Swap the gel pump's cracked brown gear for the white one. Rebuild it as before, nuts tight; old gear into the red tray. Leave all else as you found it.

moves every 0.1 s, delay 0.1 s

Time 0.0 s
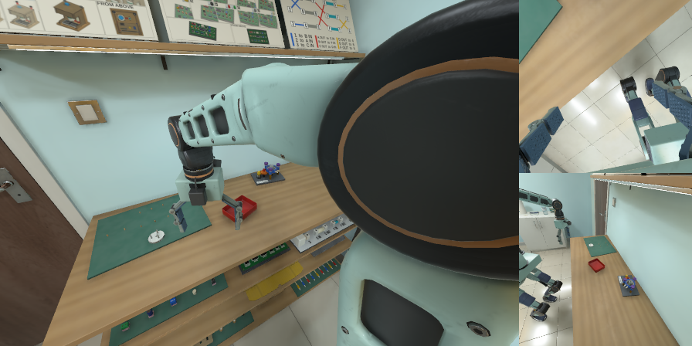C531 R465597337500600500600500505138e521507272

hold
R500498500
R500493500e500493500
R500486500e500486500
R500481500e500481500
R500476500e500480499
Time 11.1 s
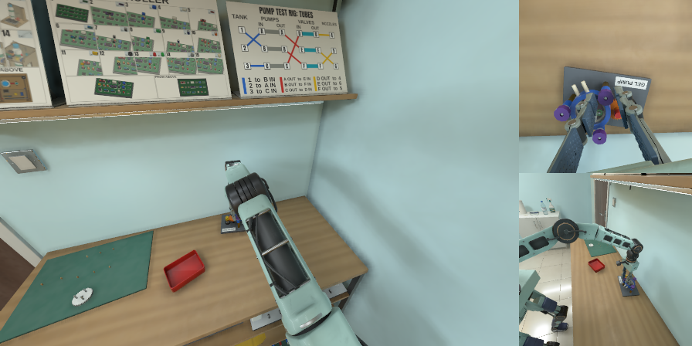C531 R472663416500600500414500448032e492566335

R500500500
hold
hold
hold
hold
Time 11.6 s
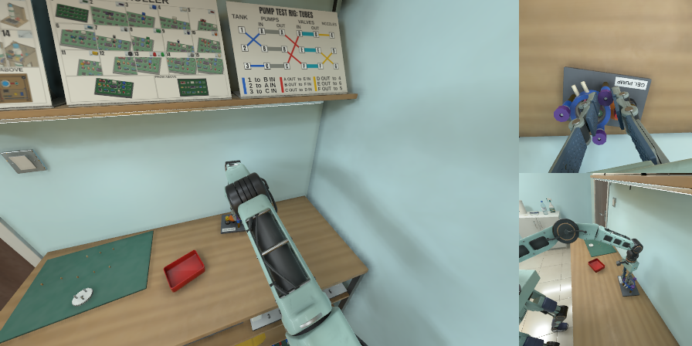C531 R472663416500600500414500448023e492566335

hold
R501500496
R503500492
R504500488
R506500484
R506500481
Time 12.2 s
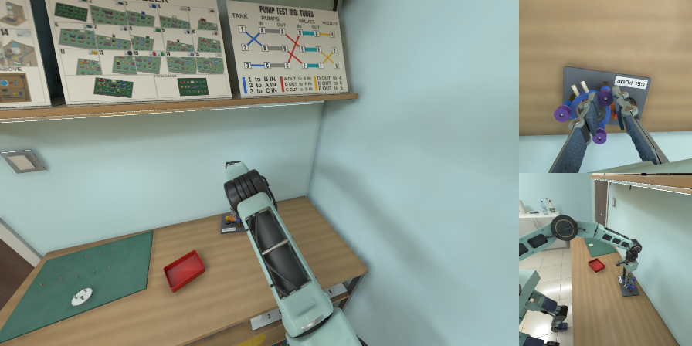C531 R472663415499600502414500448023e492561332

R506500482
R505500484
R505499484
R505499484
R505499485
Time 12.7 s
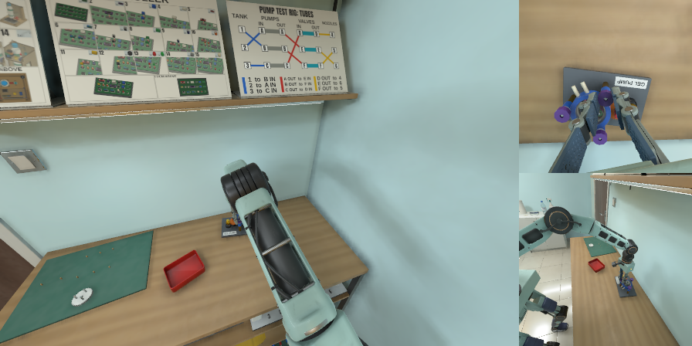C531 R474663408500600501414500448023e491555329

R505499485
R505499484
R505499484
R505499485
R504499486
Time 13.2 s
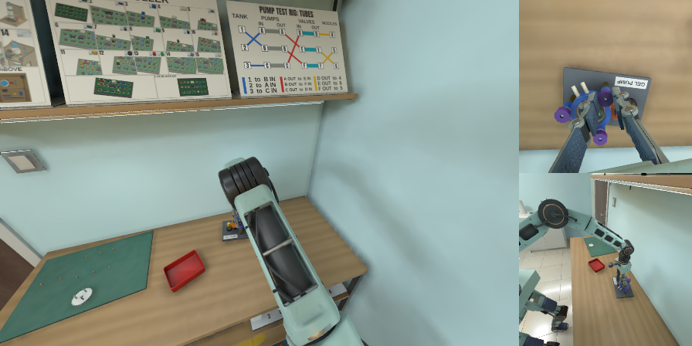C531 R476663403500600501414500448023e491551326

R504499487
R503499490
hold
R500499499
R499499503
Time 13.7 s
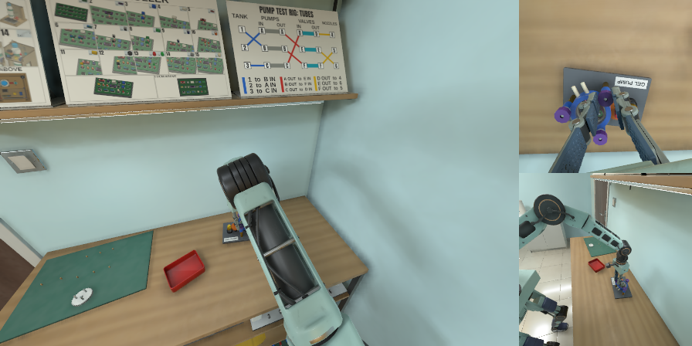C531 R477663401500600501414500448023e491549325

hold
R499499503
hold
hold
R499499502501478501500
R500499501501456501500
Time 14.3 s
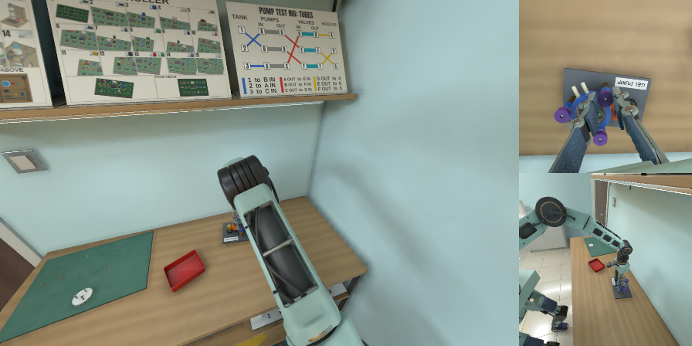C531 R477663401501600499416500446023e492550327

R500499501501446501500
R499499501500445501500
R499499501500446501500
R499499500500445501500
R499499500500446501500
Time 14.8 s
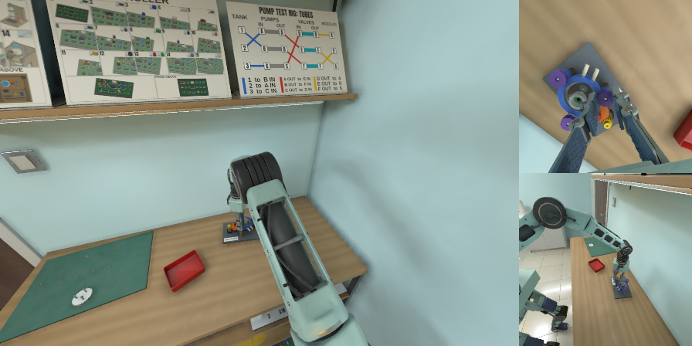C531 R477663401501600500500500400023e499548329

R499499500500446501500
R499499499499446501500
R499499499499446501500
R499499499499446500500e518502507
R499499499499446500500
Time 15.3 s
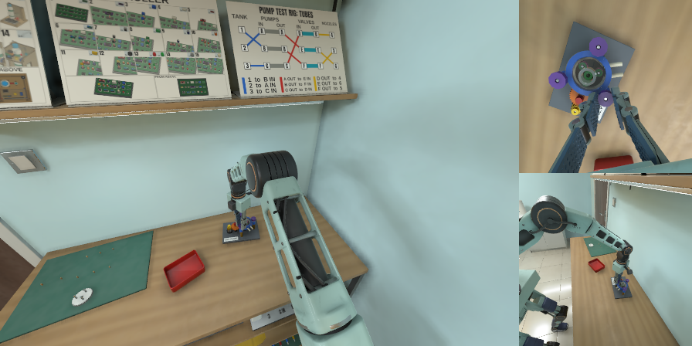C531 R477663402500600501585500447023e507548332

R500499499499446500500
R500499498499446500500
R500499498499446500500
R500500498499445500500
R500500498499446500500
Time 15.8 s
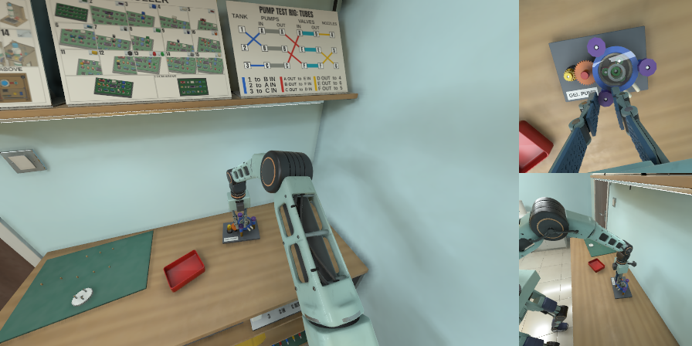C531 R477663402500600501590500544023e515550335

R500500498499447500500
R500500499499447500500
R500500499499446500500
R500500499499446500500
R500500499499446500500
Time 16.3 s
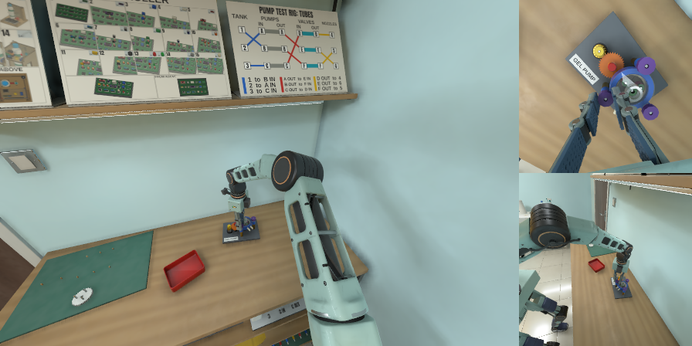C531 R477663402500600500511500599023e522553338

R500500499500446500500
R500500499500446500500e515509506
R500500500500446500500
R500500500499446500500
R500500500499449500500
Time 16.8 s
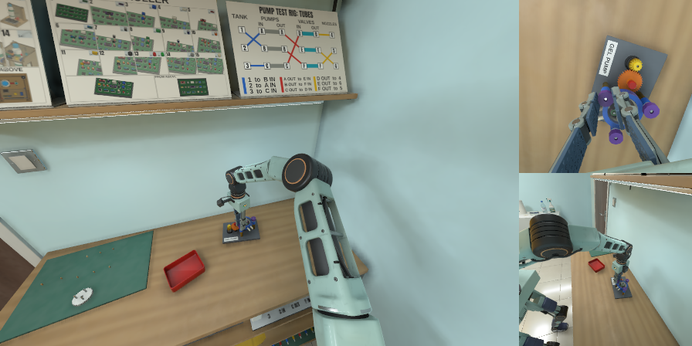C531 R477663401500600500421500562023e529557341

R500500500500454500500
R500500500500465500500
R499500500500476500500
R499500500500487500500
hold
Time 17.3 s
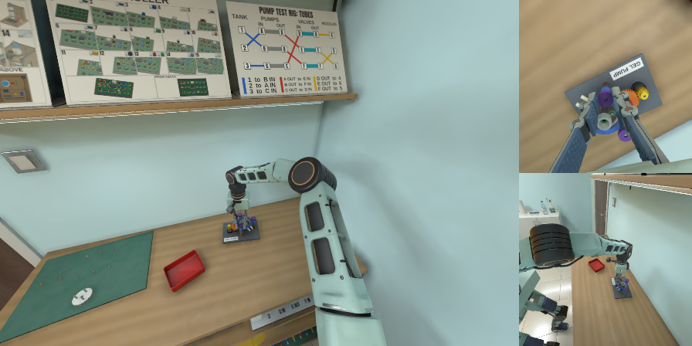C531 R477663401500600500400500500023e532560342

hold
R499500500500501500510
R499500500500501500508
hold
hold
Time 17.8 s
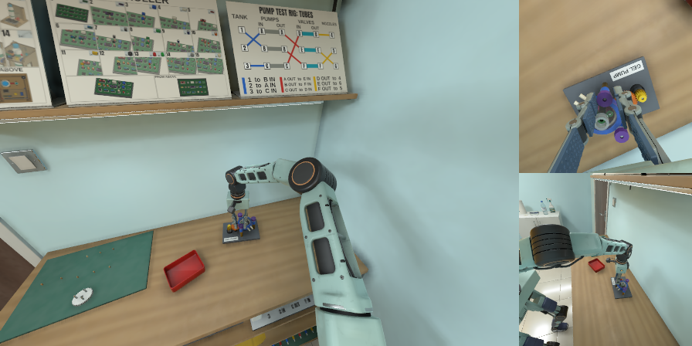C531 R477663401500600500400500499031e532560342

R501500500500504500500
R501500500500523500500
R500500501500544500500
R499499500500553500500
R500499500500556500500e492493496
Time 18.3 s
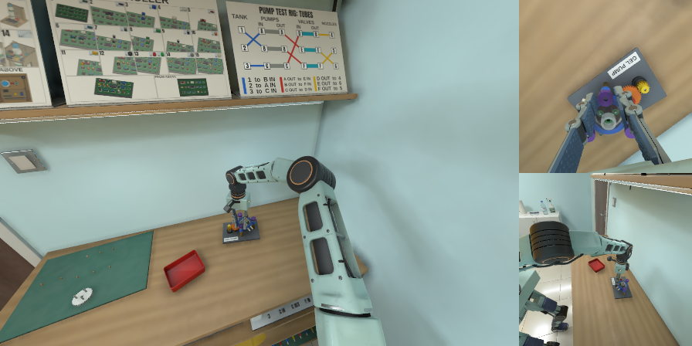C531 R477663402500600500409500541031e528557340

R501500501500556500500
R501500501500555500500
R500499501500555500500
R500500500500556500500
R501500500500556500500
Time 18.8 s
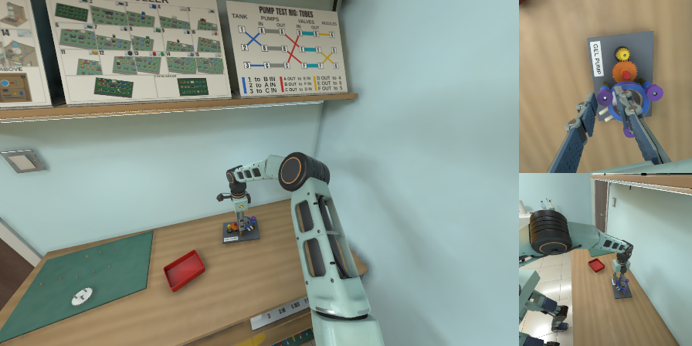C531 R477663402500600500490500599031e523553338

R500500500500555500500
R500500500500555499500
R500500500500555499500
R500500500500555500500
R500500500500555500500e490496496
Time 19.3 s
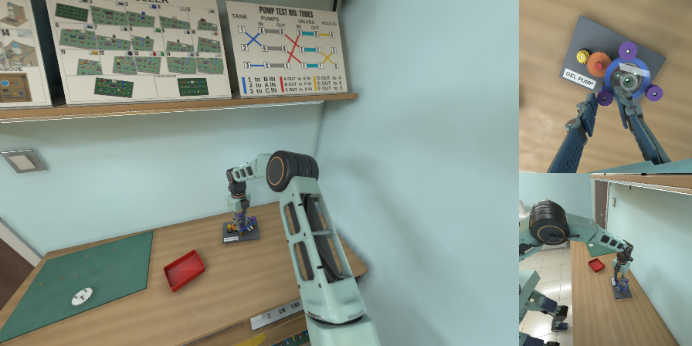C531 R477663402500600500581500559031e515550335

R501499500500555500500
R501500500500556500500
R500500500500555500500
R499500500500555500500
R500500500500555500500
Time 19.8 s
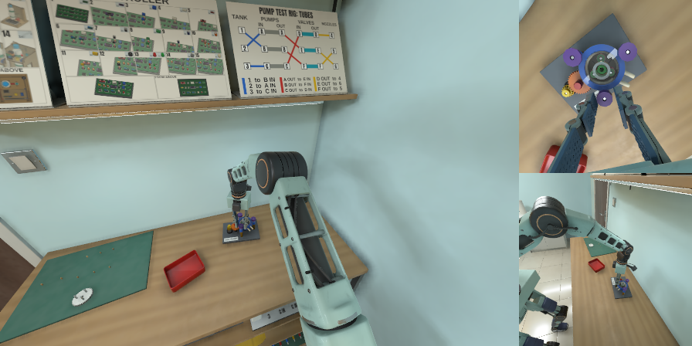C531 R477663402500600500592500460031e508548332

R500500500500556500500
R500500500500555499500
R500500500500555499500
R500500500500556500500
R500500500500555500500
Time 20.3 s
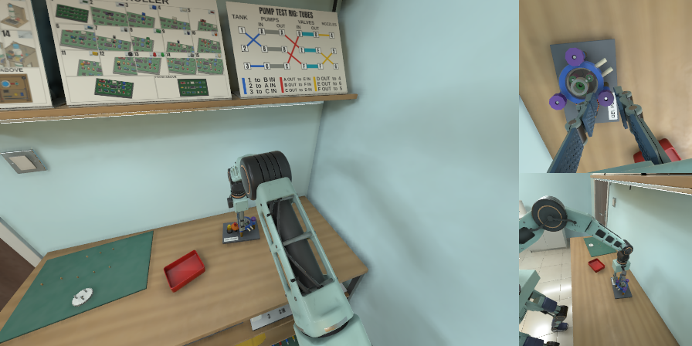C531 R477663402500600500512500401031e499549329

R500500500500552500500
R500500501500546500500
R501500500500535499500
R500500500500524499500
R499500500501512500500
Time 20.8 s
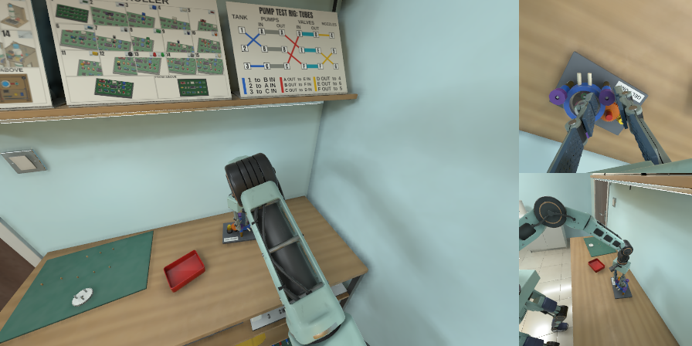C531 R477663402500600500435500424031e493550327

hold
R501500500500500500500
hold
hold
R499500500
R499500499500500500469
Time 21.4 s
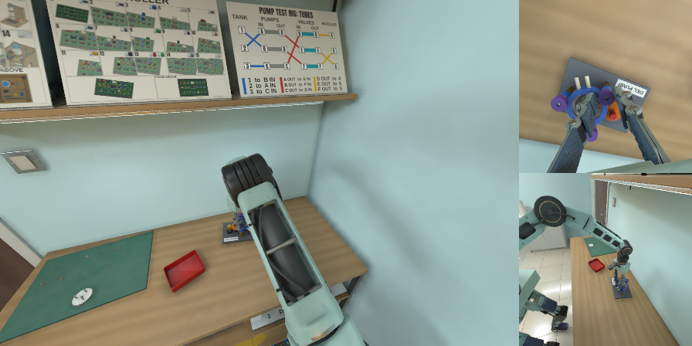C531 R477663402500600500430500428031e493550327

hold
hold
hold
hold
hold
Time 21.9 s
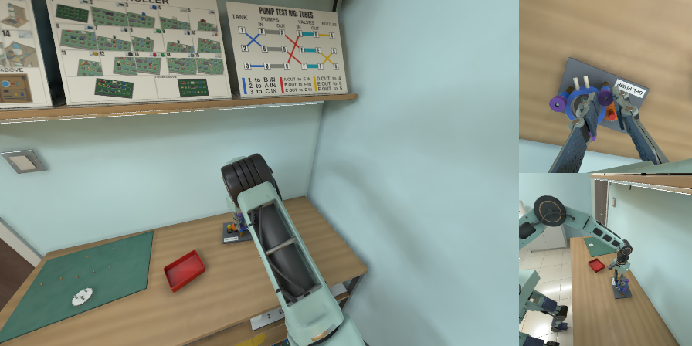C531 R477663401500600500430500428023e493549326

R500500500500496500500
R500500500500477500500e510498504
R500500500500456500500
R500500500500447500500
R500500500500445500500
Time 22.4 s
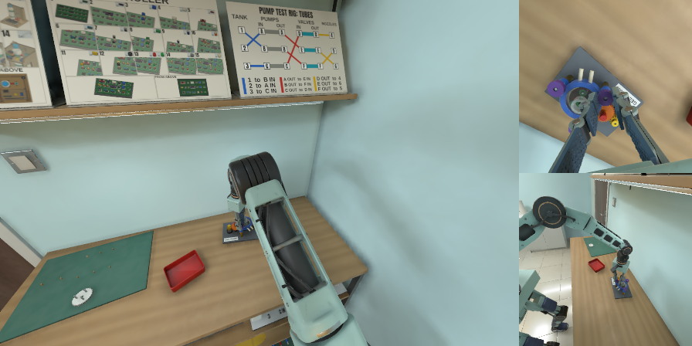C531 R477663401500600500477500403023e498548328

R500500500500444500500
R500500500500444500500
R500500500500445500500
R500500500499445501500
R500500500499445500500
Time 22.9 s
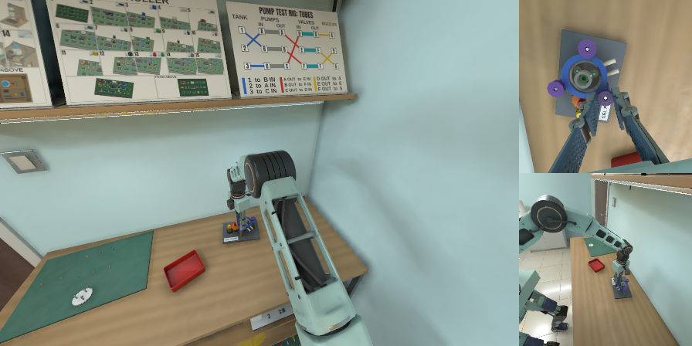C531 R477663402500600500572500431023e505548331

R500500500500444500500
R500500500500444500500
R500500500499444500500
R500500500499445500500
R500500500499444500500
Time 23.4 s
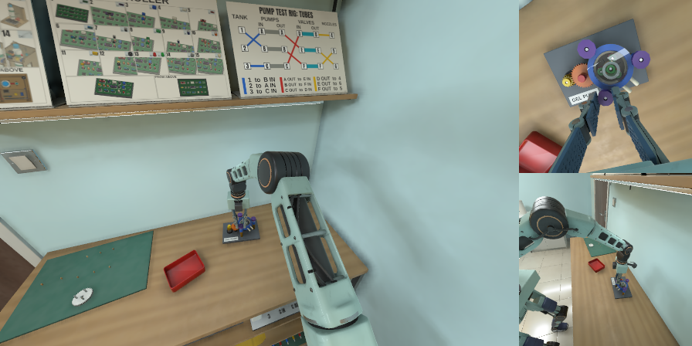C531 R477663402500600500596500528023e513549334

R500500500500444500500e518506507
R501500500500444501500
R501500500499444501500
R501500500499445500500
R500500500499444500500
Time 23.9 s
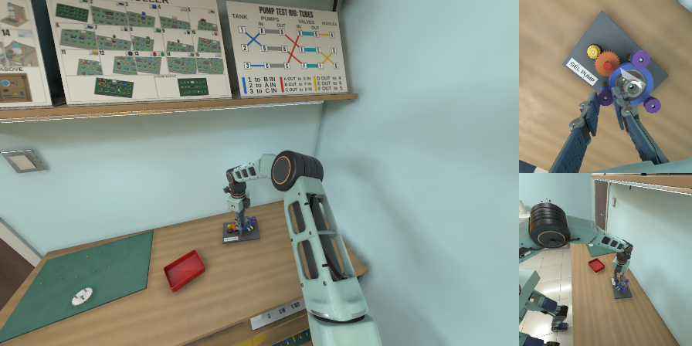C531 R477662402500600500524500597023e521552337

R501500500500445500500
R501500500500445500500
R501500500499445500500
R501500500499444500500
R501500500499445500500
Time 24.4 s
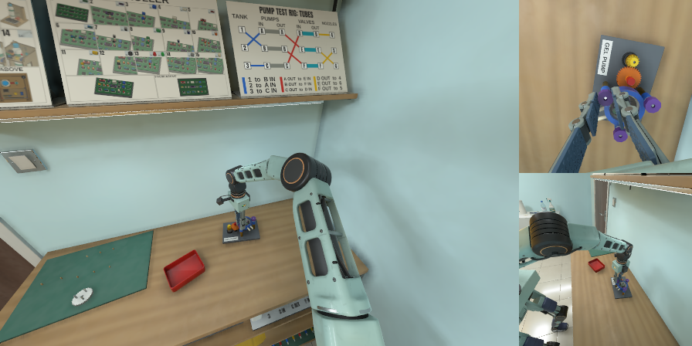C531 R477662402500600500428500570023e528556340

R500500500500448500500
R500500501500454500500
R500500501499464500500
R500500501500475500510e507507503
R500500501500488500508
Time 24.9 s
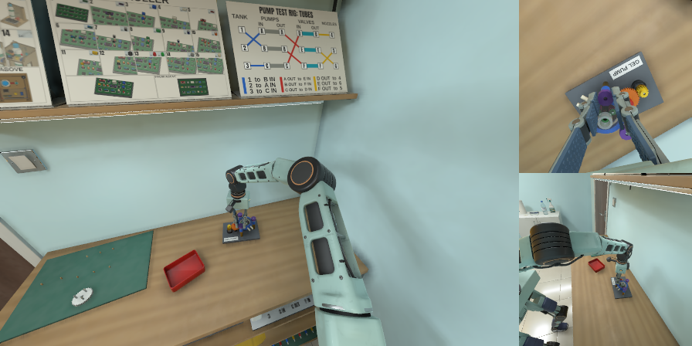C531 R477662402500600500400500502025e532560342

hold
R499500499
R500500499500504500500
R500500500500523500500
R499500500500544500500
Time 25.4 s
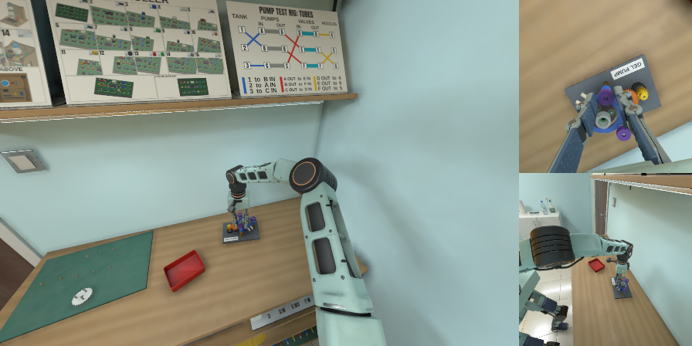C531 R477662402500600500401500512031e531560342

R500500500500554500500
R500500500500555500500
R500500500500556500500
R499500500500556500500
R500499500500556500500
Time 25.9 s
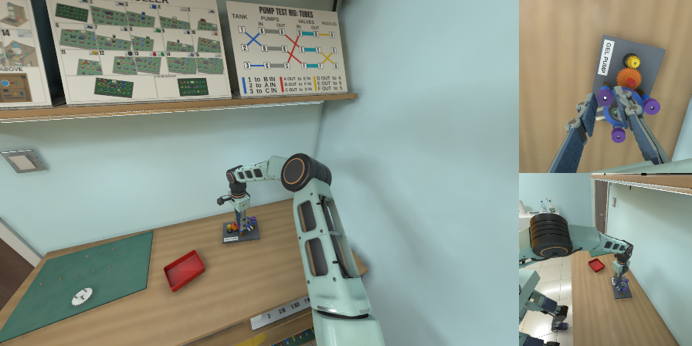C531 R477662402500600500460500591031e525554339

R500500500500555500500e490493496
R500500499500555499500
R500500500500556499500
R500500500500555500500
R500500500500555500500
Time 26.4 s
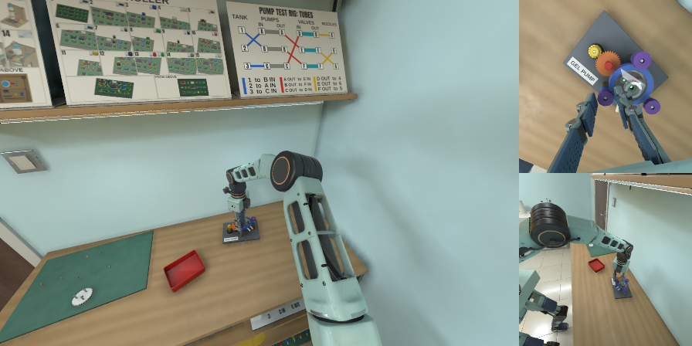C531 R477663402500600500558500581031e518551336

R500500500500556500500
R500500500500556500500
R501500500500556500500e489497495
R500500500500555500500
R500500499500555500500
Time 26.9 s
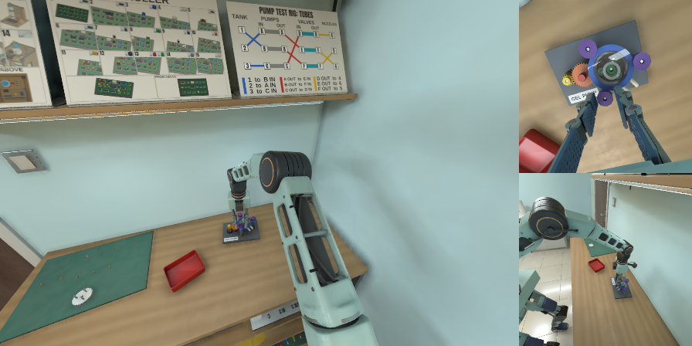C531 R477662402500600500599500490031e511549333

R500500500500555499500
R500500500500555499500
R499500500500556500500
R500500500500556500500
R500500500500555500500
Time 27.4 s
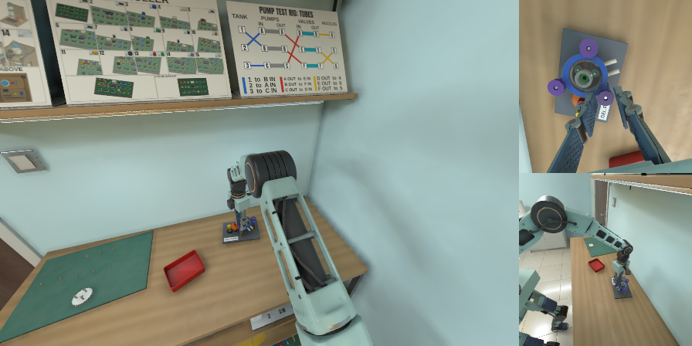C531 R477662402500600500542500409031e502548330

R500500500500556500500
R500500500500555500500
R500500500500551500500e489501496
R500500500500546499500
R501500500500535499500
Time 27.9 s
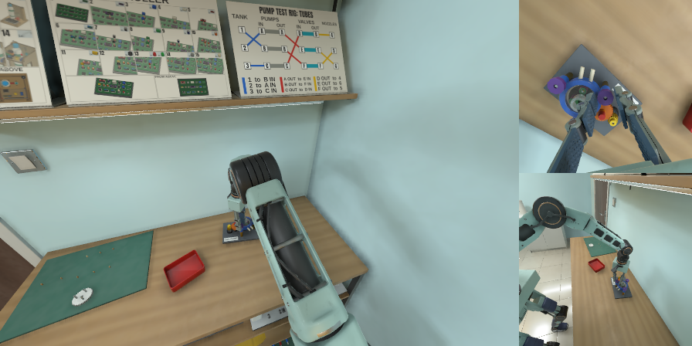C531 R477663402500600500448500414031e495549328

R499500500500524500500
R500500500500512500500
R500500500500504500500
hold
hold
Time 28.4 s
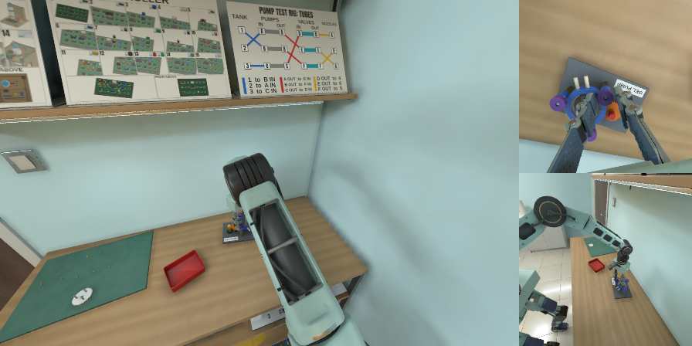C531 R477663401500600500430500428031e494549327

R500500500500500500469
hold
hold
hold
hold
hold
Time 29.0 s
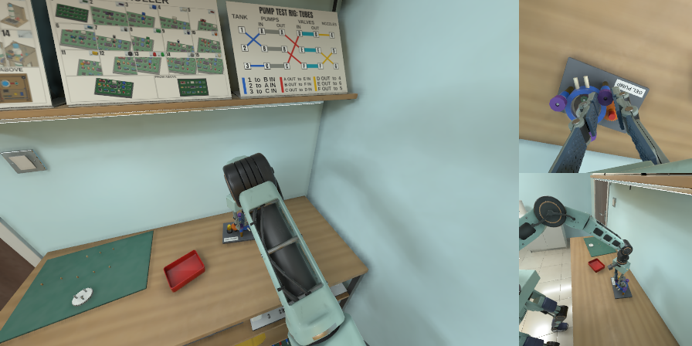C531 R477663401500600500430500428023e494549327

R500500500500496500500
R500500500500477500500
R500500500500456500500
R501500500500446500500
R501500500500444500500
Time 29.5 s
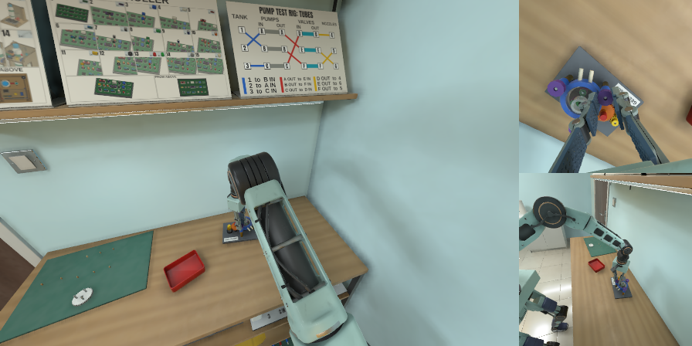C531 R477663401500600500477500403023e497549328

R501500500500444500500
R501500500500444501500
R501500500500445501500
R500500500500444500500
R500500500500445500500e518501507
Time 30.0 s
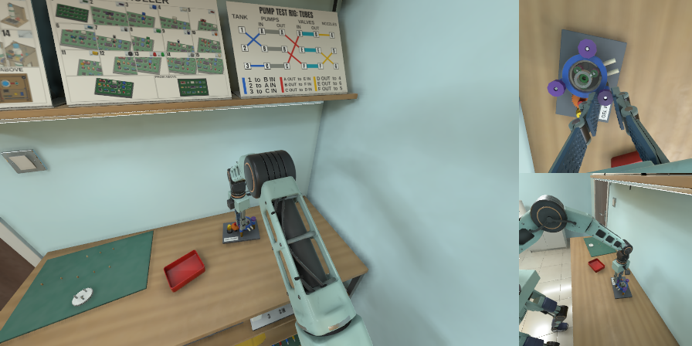C531 R477663401500600500573500432023e505548331

R501500500499445500500
R501500500499445500500
R501500500500445500500
R500500500500445500500
R500500500499444500500
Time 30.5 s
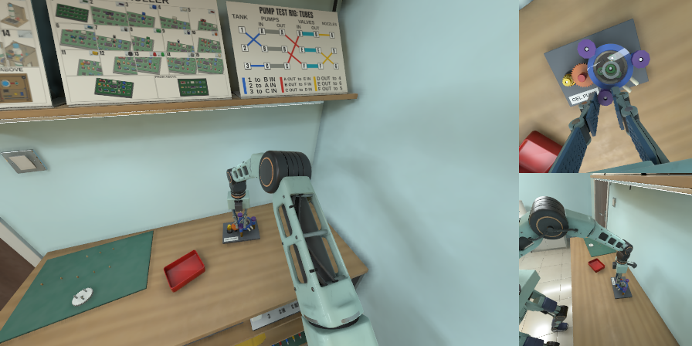C531 R477662401500600500596500528023e514549334

R500500500499445500500
R500500500500445500500
R500500500500444501500
R500500500499444501500
R500500500499444500500
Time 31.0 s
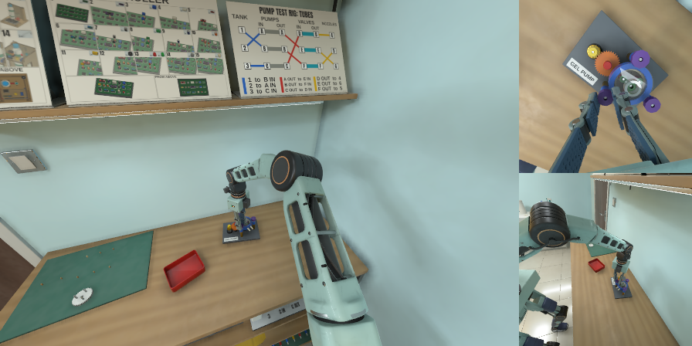C531 R477662402500600500524500597023e521552337

R500500500500444500500
R500500500500445500500e516510507
R500500500499444500500
R500500500499445501500
R500500500499445501500
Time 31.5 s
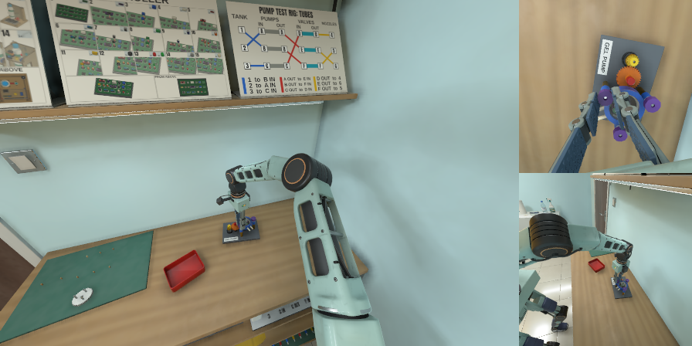C531 R477662402500600500428500570023e528556340

R500500500500448500500
R500500500500454500500
R500500500500464500500
R500500500500476500510
R500500500500487500508
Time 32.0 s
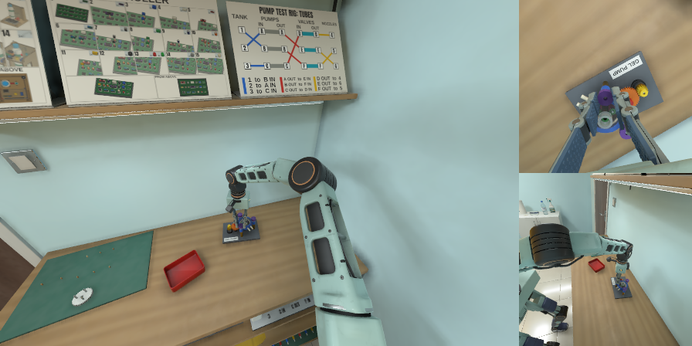C531 R477662402500600500400500502025e532560342

hold
R500500500
R500500500500504500500
R500500500500524500500
R500500500500544500500
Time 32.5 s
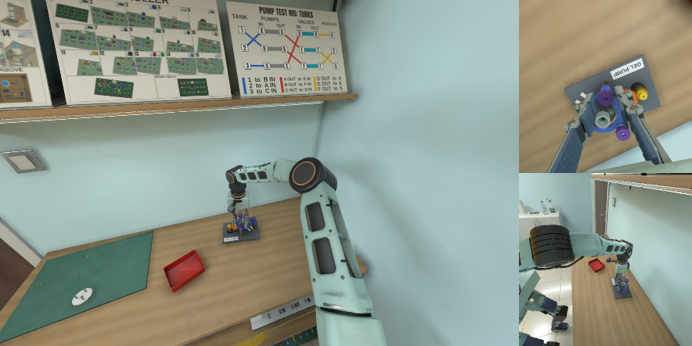C531 R477662402500600500401500513031e531559341

R500500500500554500500
R500500500500555500500e491493496
R500499500500556500500
R500500500500556500500
R500500500500555500500
